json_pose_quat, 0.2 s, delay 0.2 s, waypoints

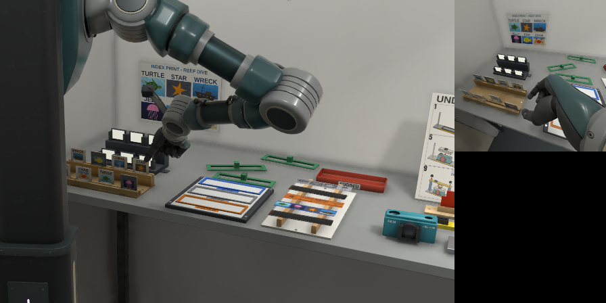R 362 -176 126, 24 56 -79, 92 -39 1, 13, tips 15 27 124, 15 67 125, 6 43 74, -10 40 66, -21 39 60. Base. Camera -1188 -323 651, 95 -2 -31, -1 -100 4
{"arm": {"position": [0.362, -0.176, 0.126], "rotation": [0.175, -0.789, -0.524, -0.269], "gripper": 0.013, "thumb": [0.015, 0.027, 0.124], "index": [0.015, 0.067, 0.125], "middle": [0.006, 0.043, 0.074], "ring": [-0.010, 0.040, 0.066], "little": [-0.021, 0.039, 0.060]}, "base": [0.000, 0.000, 0.000]}

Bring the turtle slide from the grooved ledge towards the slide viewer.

{"arm": {"position": [0.399, -0.120, 0.112], "rotation": [0.176, -0.788, -0.525, -0.270], "thumb": [0.015, 0.026, 0.124], "index": [0.015, 0.067, 0.126]}, "base": [-0.001, 0.000, -0.001]}
